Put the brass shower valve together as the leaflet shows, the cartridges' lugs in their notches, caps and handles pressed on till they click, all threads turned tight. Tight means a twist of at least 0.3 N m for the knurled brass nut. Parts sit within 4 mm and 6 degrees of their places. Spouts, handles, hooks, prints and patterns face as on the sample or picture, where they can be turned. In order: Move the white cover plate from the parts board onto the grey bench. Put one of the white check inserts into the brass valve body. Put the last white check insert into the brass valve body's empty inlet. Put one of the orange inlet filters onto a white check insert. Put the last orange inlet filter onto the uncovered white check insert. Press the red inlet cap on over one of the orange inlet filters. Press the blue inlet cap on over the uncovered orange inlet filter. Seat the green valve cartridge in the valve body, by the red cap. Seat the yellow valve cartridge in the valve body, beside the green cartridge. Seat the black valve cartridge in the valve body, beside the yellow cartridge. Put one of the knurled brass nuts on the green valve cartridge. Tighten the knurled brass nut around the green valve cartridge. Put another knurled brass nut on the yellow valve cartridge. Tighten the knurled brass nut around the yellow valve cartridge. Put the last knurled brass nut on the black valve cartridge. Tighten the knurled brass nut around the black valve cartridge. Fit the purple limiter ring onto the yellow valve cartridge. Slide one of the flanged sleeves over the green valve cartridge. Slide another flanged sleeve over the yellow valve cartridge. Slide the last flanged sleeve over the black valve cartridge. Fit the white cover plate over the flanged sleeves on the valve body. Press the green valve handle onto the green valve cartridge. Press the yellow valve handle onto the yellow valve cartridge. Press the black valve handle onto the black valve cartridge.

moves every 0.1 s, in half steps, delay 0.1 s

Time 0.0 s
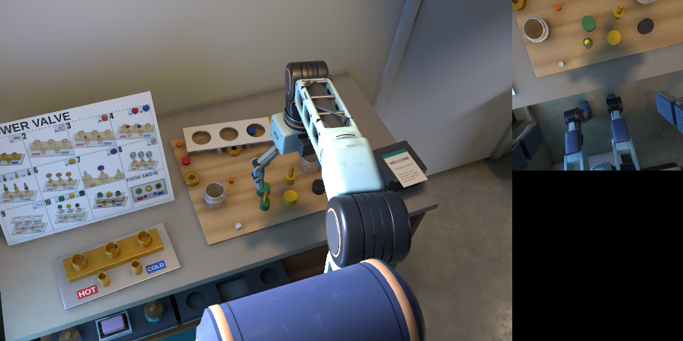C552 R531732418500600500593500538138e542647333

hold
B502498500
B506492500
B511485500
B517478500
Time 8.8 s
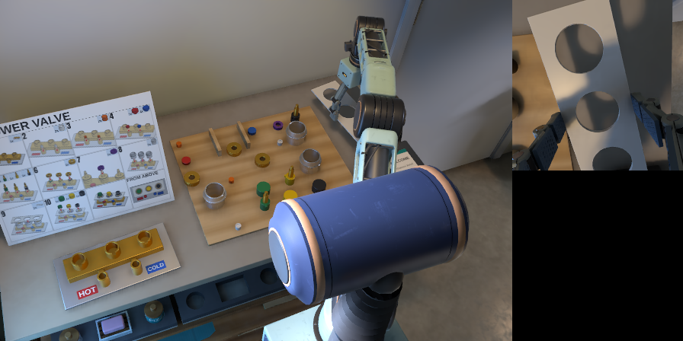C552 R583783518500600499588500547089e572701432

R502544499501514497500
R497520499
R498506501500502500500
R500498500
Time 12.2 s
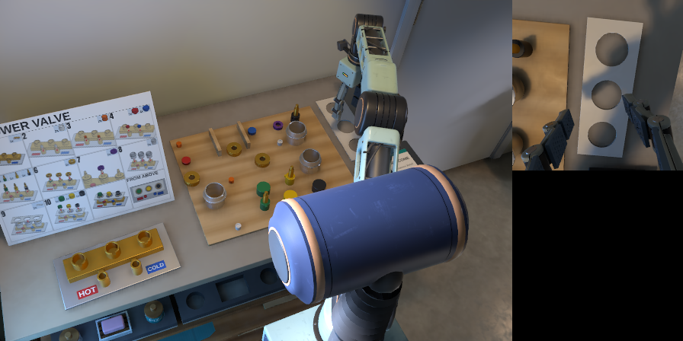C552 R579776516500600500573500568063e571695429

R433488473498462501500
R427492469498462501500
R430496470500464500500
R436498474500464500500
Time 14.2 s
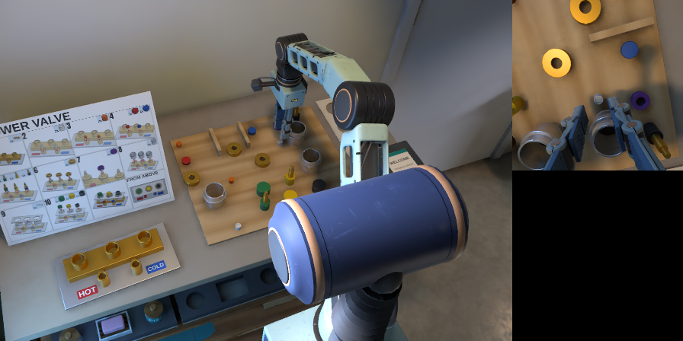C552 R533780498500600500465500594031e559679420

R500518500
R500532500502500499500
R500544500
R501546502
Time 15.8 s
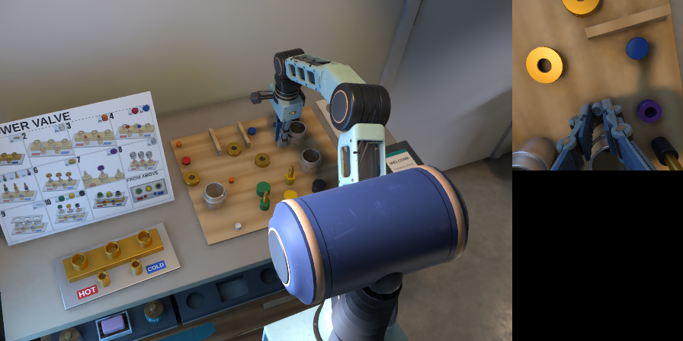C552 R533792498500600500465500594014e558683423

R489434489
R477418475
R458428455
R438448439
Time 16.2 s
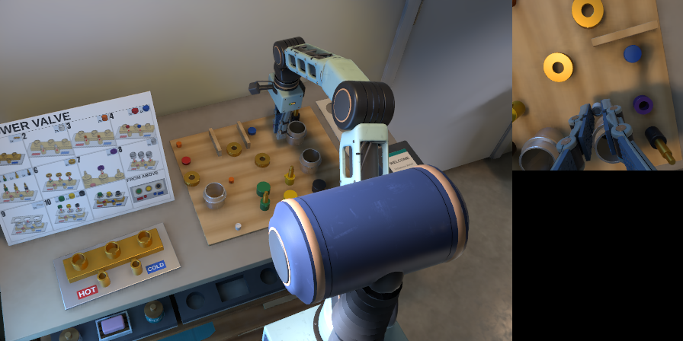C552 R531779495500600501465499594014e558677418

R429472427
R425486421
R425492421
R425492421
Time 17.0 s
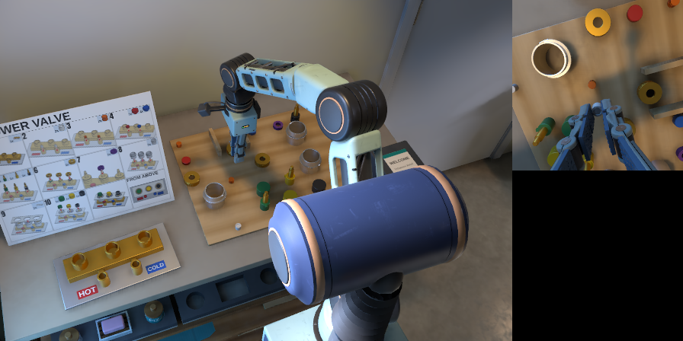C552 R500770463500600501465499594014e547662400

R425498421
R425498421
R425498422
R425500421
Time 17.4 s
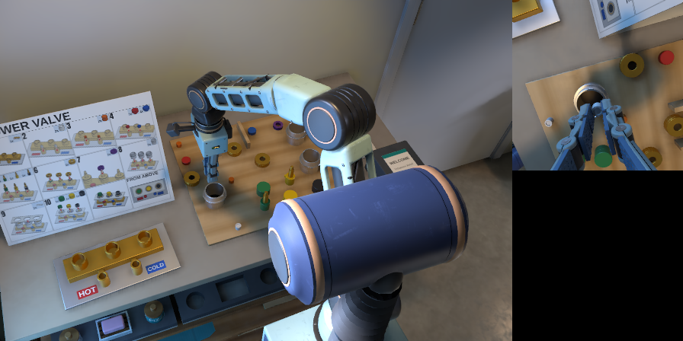C552 R483770446500600501465499594014e541660393

R425502422
R425502422
R425504422
R425506422
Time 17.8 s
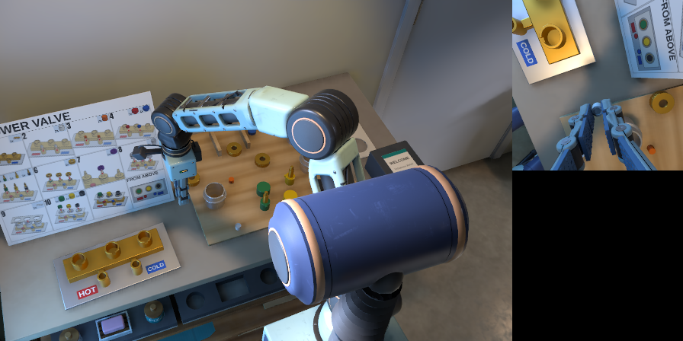C552 R467770429500600501465500594014e533660389

R425506422
R425506421
R425506421
R425508422
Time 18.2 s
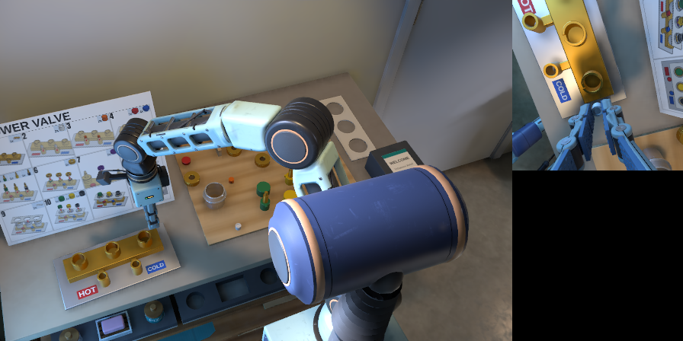C552 R450771412501600500465500594014e524662386

R425508421
R425510422
R429520427
R441534440
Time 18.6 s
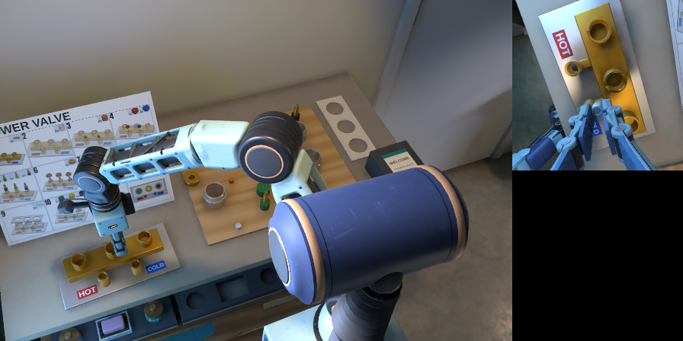C552 R434773395501600500465500594014e512667382

R463540463
R486536486
R499520498
hold
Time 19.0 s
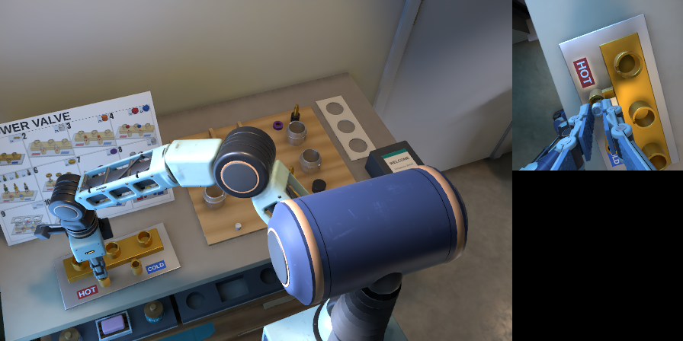C552 R425780386501600500465500594014e504673380

R501500502
hold
hold
hold
hold
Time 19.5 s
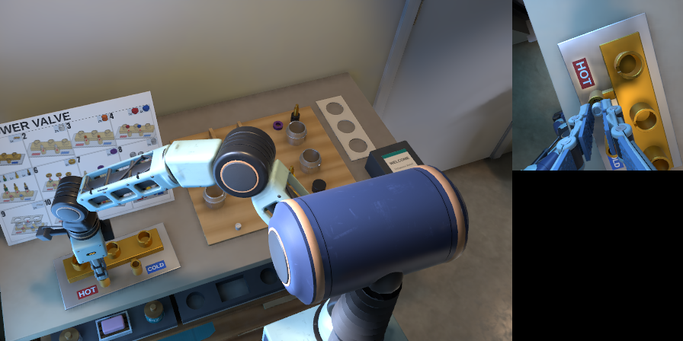C552 R425781387500600500465500594014e504673380

R497502499
R497504499
R499506498
R500506500
R500508500
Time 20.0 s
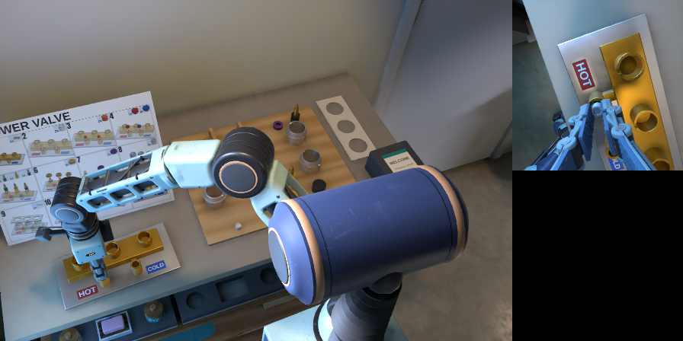C552 R425782386500600500465500594014e503674380

R500508500
R500508500
R500506500
R500506500
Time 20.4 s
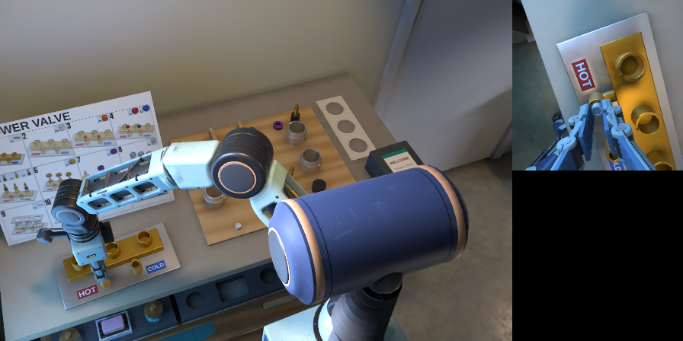C552 R425784386500600500465500594014e503675380

hold
hold
hold
R500500500500500500512
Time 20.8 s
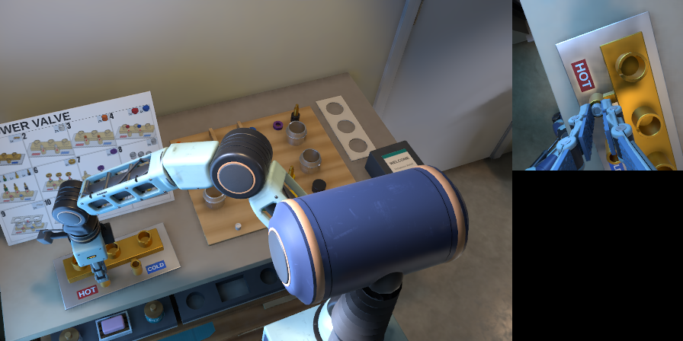C552 R425785386500600500465500594014e503675380

hold
hold
hold
R500490500
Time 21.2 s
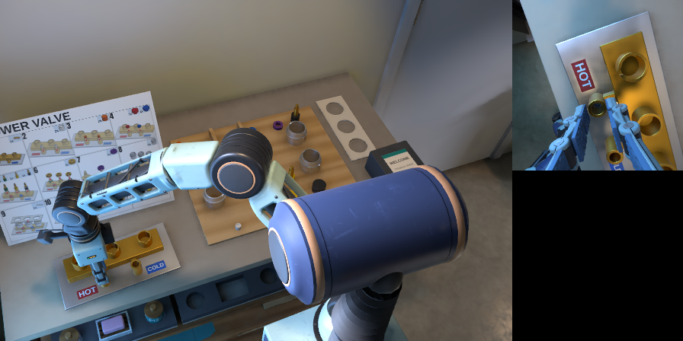C552 R425785386500600500465500594026e503675380

R503476501
R519462510
R547456524
R573462537500500500505
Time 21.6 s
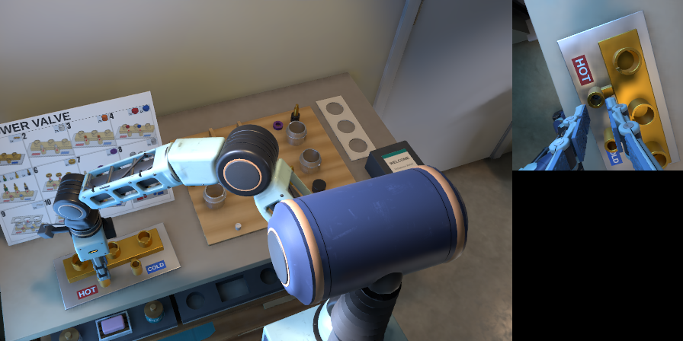C552 R428779388500600501465499594026e505672380

R590476546
R595486548
R595490548
R595492548
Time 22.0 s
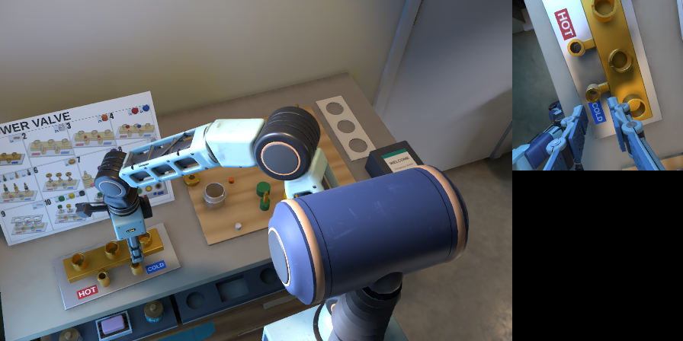C552 R447774397499600500465499594031e520662381

R596496550
R593498549
R596502550
R596504550
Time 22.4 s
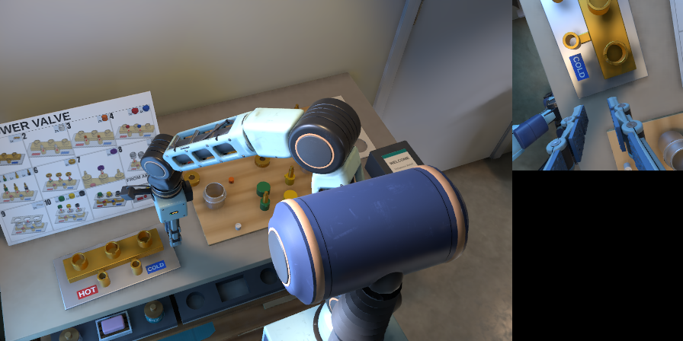C552 R468773408499600500465499594031e534655379

R595506548
R595508548
R597510547
R589518544
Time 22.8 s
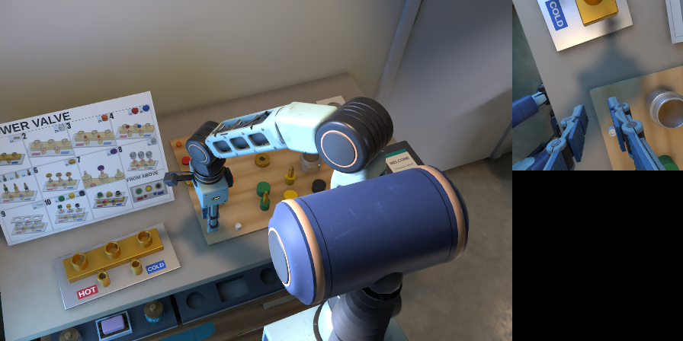C552 R489775418499600500465500594031e544652377

R579534541
R558542531
R528540515
R509530505
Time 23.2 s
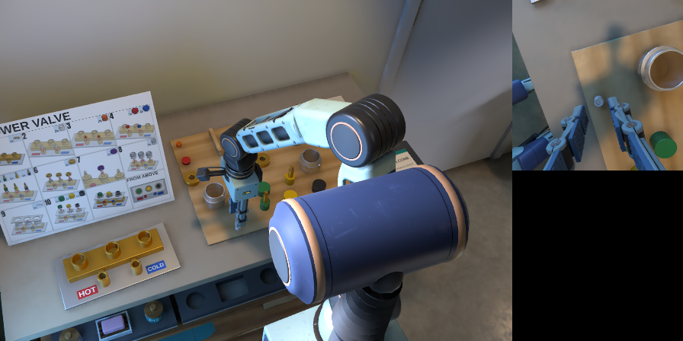C552 R503782426500600500465500594031e549651379

R500514500
hold
hold
R500500500
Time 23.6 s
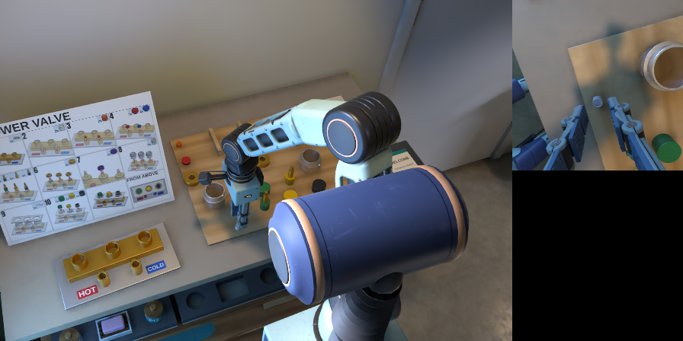C552 R504785426500600500465500594031e548653382

R500506500
R500516500
R500524500
R500530500
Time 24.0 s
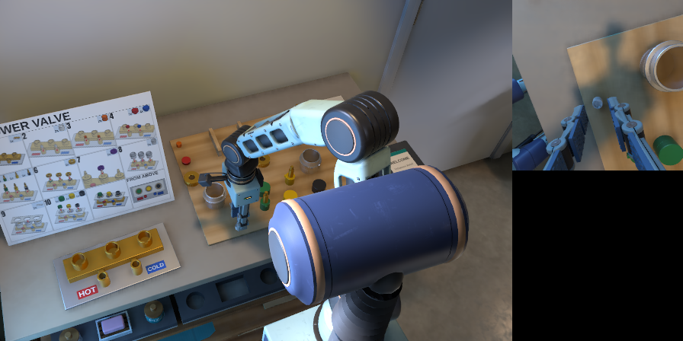C552 R504787426500600500465500594031e547653383

R500528500
R500520500
R500510500
hold
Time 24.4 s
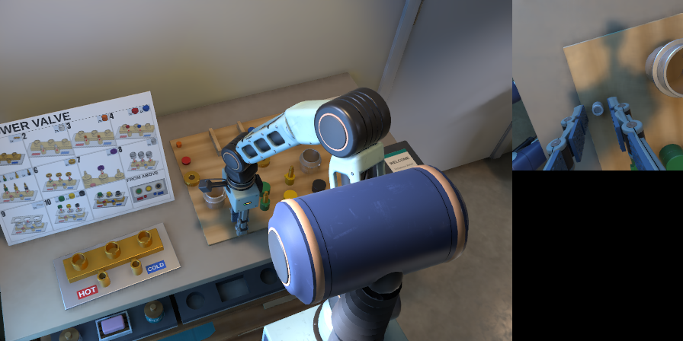C552 R504792426500600500465500594031e545655387

hold
R500500500500500500479
hold
hold
hold
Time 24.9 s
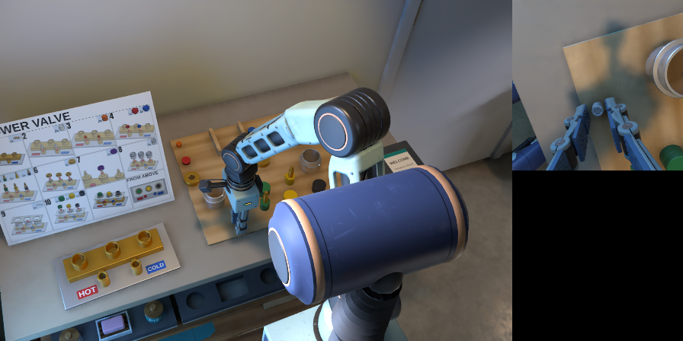C552 R504792426500600500465500594018e545655387

hold
hold
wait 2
R500486500
R497466499
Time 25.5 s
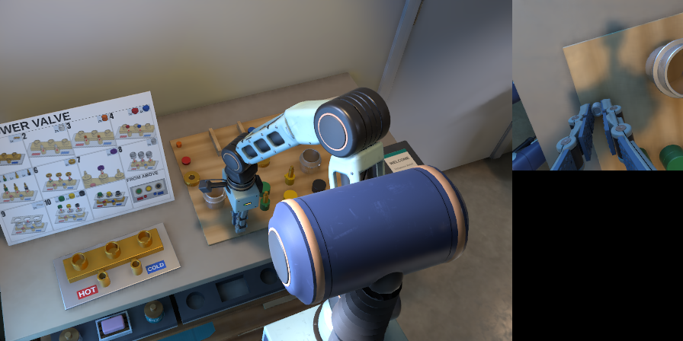C552 R504792426500600500465500594014e545655387

R487440494
R472426485
R450432473
R428450462
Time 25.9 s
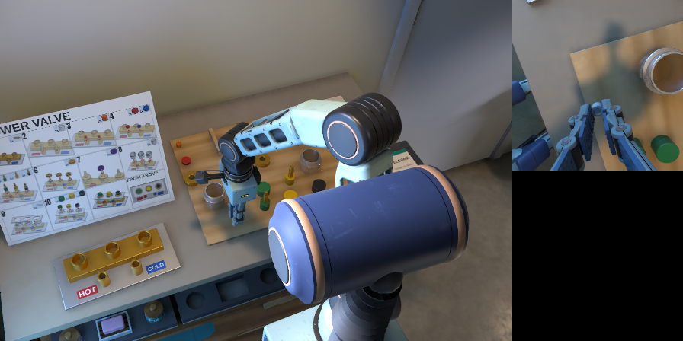C552 R501781424500600501465499594014e548652379

R415474457
R410488453
R409496451
R410498453
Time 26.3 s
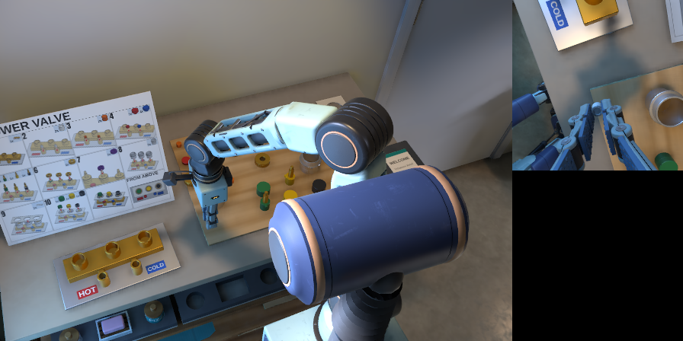C552 R484773415501600500465500594014e543652377

R410500453
R409504451
R410508453
R410512453
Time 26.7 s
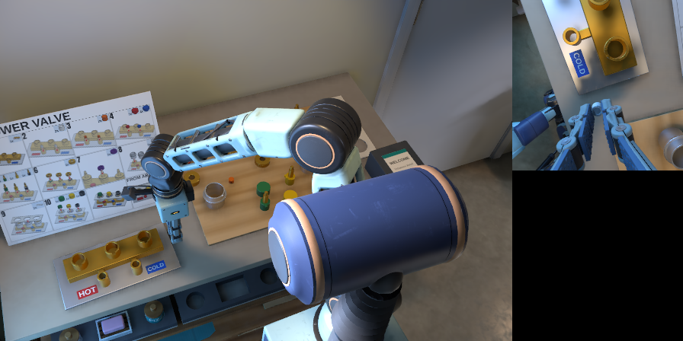C552 R464773405501600500465500594014e533656379

R417520456
R428528462
R454532478
R484532492
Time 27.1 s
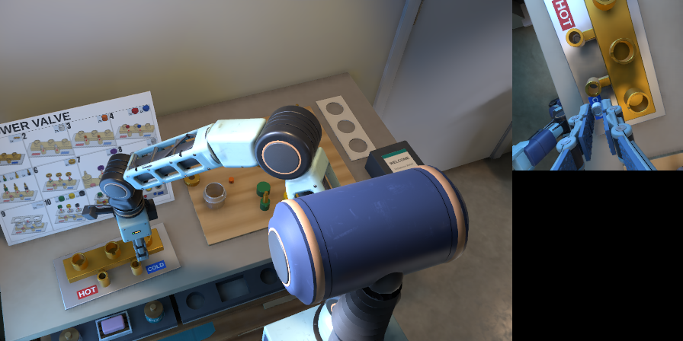C552 R446777395501600500465500594014e519663381

R499518498
hold
hold
R501500502
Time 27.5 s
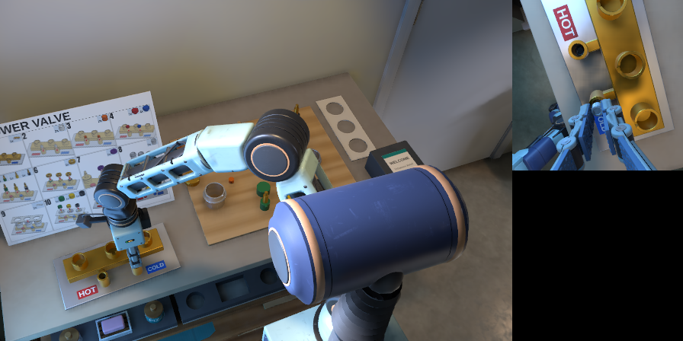C552 R443782394500600500465500594014e516665382

R498502501
R498504501
R500506500
R500506500
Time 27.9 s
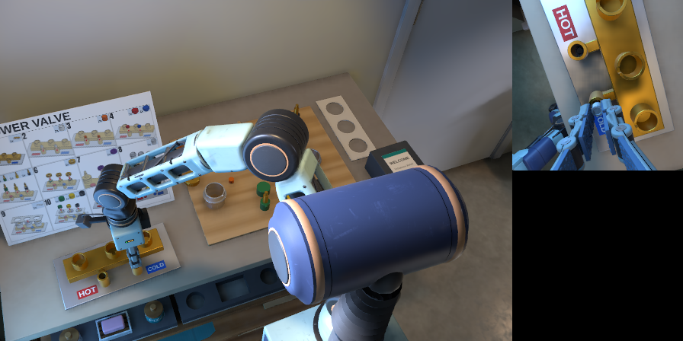C552 R443782395500600500465500594014e516665382

R500506500
R500506500
R500508500
R500508500
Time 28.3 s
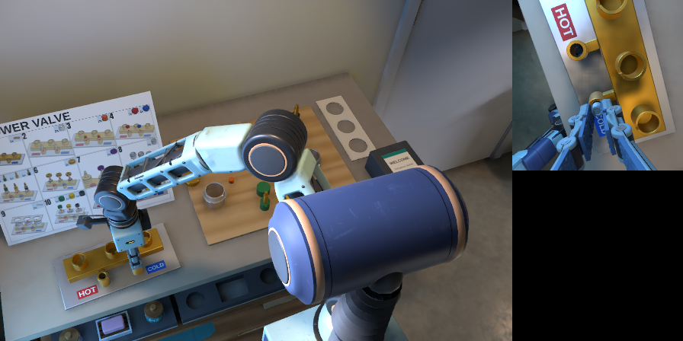C552 R443784395500600500465500594014e516666383

hold
R500502500
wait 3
R500500500500500500512
hold
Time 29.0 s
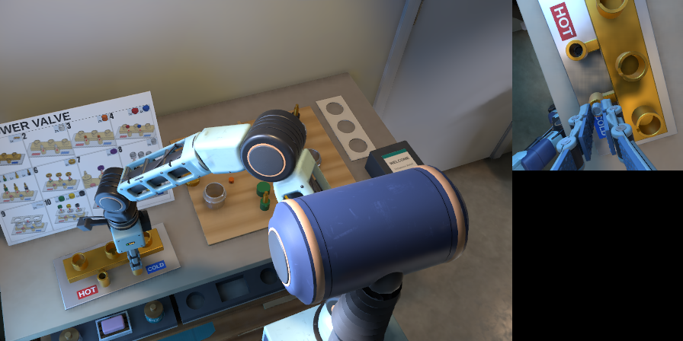C552 R443785395500600500465500594014e515666383

hold
hold
R500492500
R501476502
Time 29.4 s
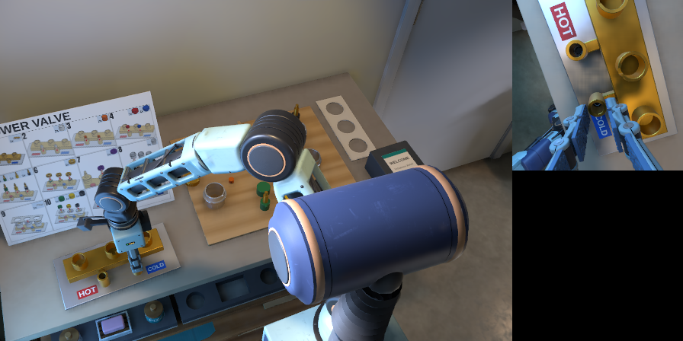C552 R443785395500600500465500594026e515666383

R513462516
R534456542
R552462565500500500505
R562474578
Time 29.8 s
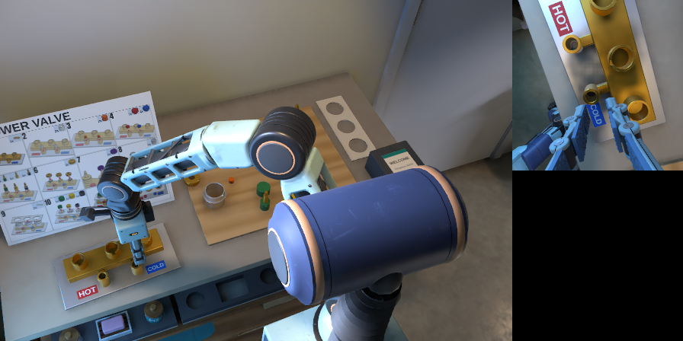C552 R447778399500600501465499594026e520663382

R565484581
R567488585
R566492583
R566494583
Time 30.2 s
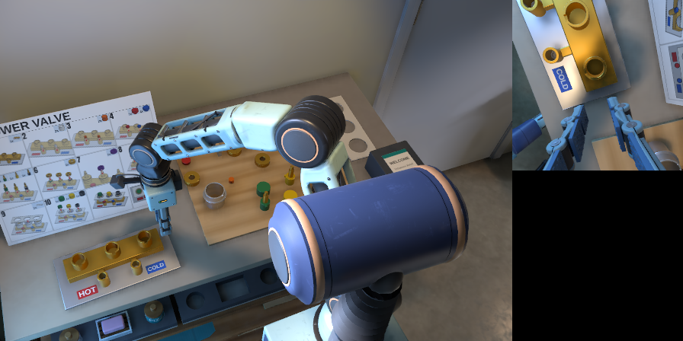C552 R461773416500600500465500594031e530659385

R567496585
R566498583
R567502585
R564506584
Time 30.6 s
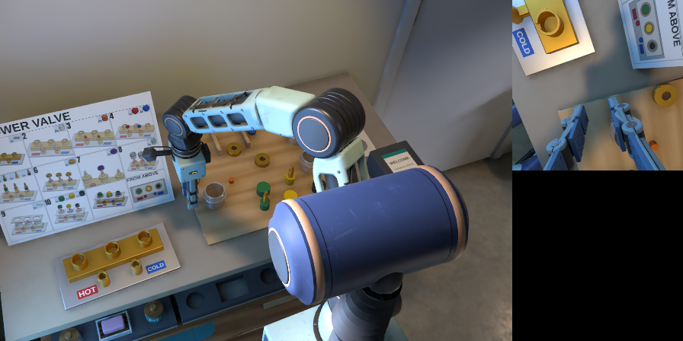C552 R475772434500600500465500594031e537659390

R567508585
R567508585
R562520578
R554540569
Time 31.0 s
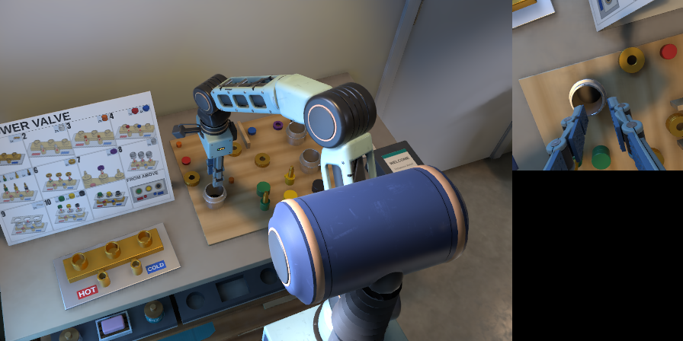C552 R490774452500600500465500594031e543661397

R537550548
R518546523
R504530505
hold
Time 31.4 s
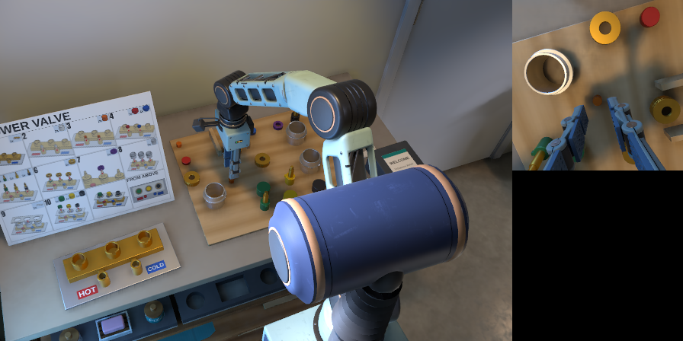C552 R498783463500600500465500594031e544667405

hold
hold
R500510500500498500500
R500522500
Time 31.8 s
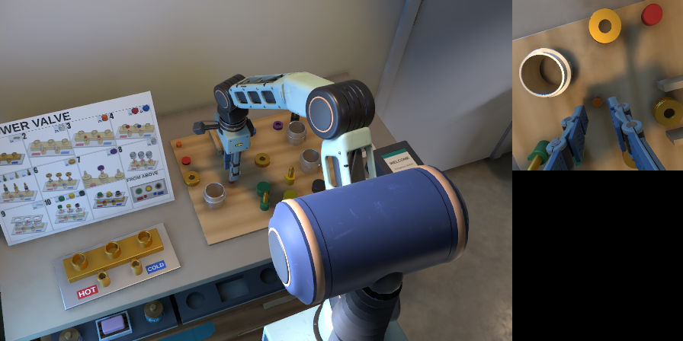C552 R498784463500600500465500594031e544667405

R502530499
R500528500
R500522500
R500514500
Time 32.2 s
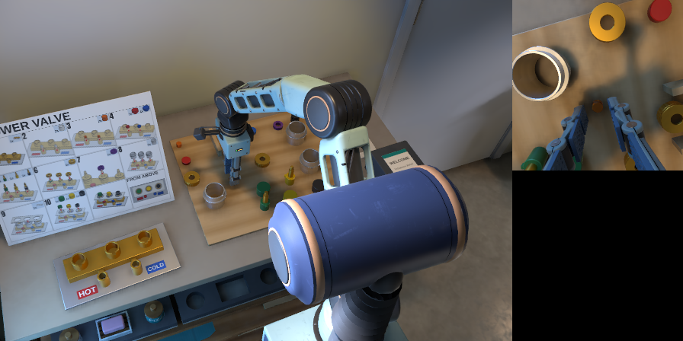C552 R499790463500600500465500593031e543669407

R500506500
R500502500
R500500500500500500479
hold
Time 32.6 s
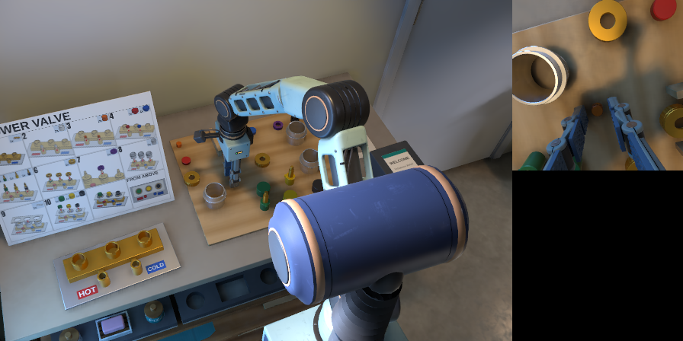C552 R498792463500600500465500593031e543670408

hold
hold
hold
hold
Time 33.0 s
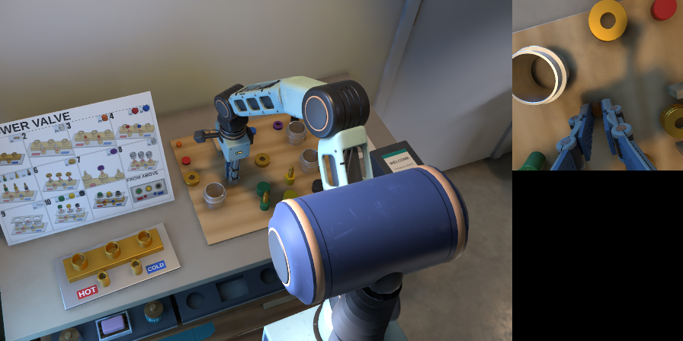C552 R499792463500600500464500593014e543670408

R500500500500500500495
hold
hold
hold
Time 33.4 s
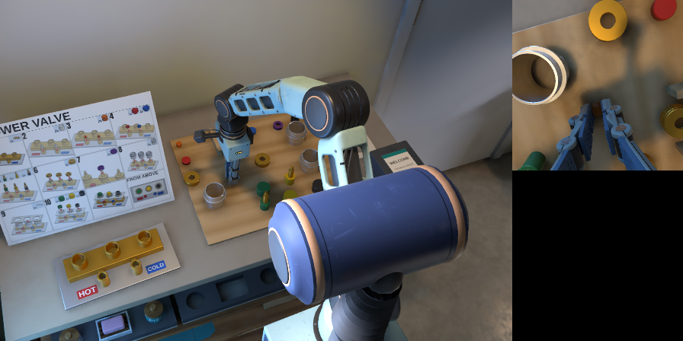C552 R499792463500600500464500593014e543670408

hold
R500484500
R497466499
R489438489
R478422479
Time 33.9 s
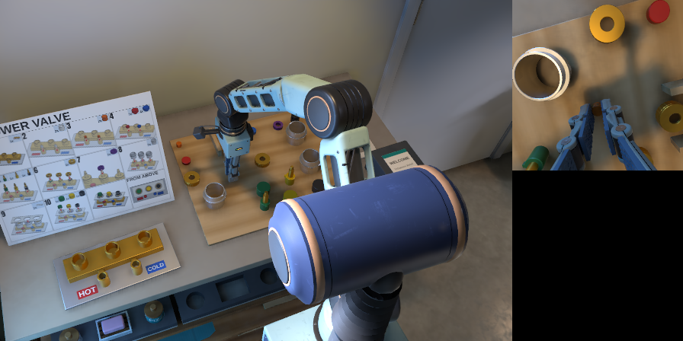C552 R498787463500600500465500594014e544668407

R461426457
R444446441
R433470430
R425482422
